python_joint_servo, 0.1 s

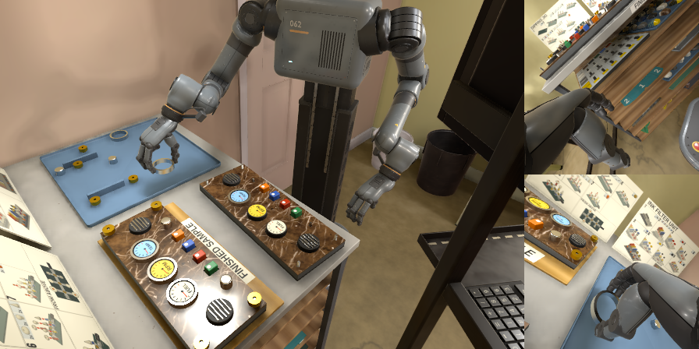R joints 2 34 -17 120 3 -85 52, 530 -299 960, 4 -2 -100, 91 -42 4, 55, tips 16 4 123, 26 75 125, 6 76 125, -13 42 57. L joints -52 17 -9 132 32 -47 -37, 252 251 783, 0 0 -100, -87 50 0, 80, tips 17 2 123, 28 -94 124, 6 -95 125, -17 -96 121. Torso joints 736. Base. Camera 1131 313 1533, -72 -35 -60, -44 90 1
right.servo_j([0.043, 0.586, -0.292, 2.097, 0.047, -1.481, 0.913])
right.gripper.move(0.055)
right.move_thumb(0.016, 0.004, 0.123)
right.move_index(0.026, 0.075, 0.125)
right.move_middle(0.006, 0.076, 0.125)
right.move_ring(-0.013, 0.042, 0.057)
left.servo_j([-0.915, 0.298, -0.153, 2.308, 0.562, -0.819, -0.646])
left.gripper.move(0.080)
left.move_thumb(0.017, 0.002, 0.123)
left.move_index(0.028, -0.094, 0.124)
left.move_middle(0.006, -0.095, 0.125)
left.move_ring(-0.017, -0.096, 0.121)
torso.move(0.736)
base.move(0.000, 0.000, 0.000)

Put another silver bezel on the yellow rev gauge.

right.servo_j([0.121, 0.497, -0.433, 2.084, -0.059, -1.573, 0.990])
right.gripper.move(0.041)
right.move_thumb(0.017, 0.024, 0.123)
right.move_index(0.025, 0.066, 0.123)
right.move_middle(0.006, 0.066, 0.122)
left.servo_j([-0.914, 0.299, -0.152, 2.307, 0.565, -0.819, -0.646])
left.move_thumb(0.016, 0.001, 0.123)
left.move_ring(-0.016, -0.095, 0.121)
